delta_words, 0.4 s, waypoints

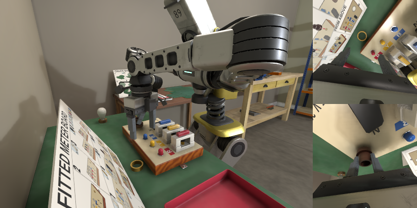R -93 303 711, -40 91 -7, 17 0 -99, 34. L -47 232 463, 0 100 0, 61 0 79, 84. Base. Camera 1183, 0 29 96, 100 2 0

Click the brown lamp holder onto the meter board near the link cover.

R down 15 close 10 L right 0 B500500500
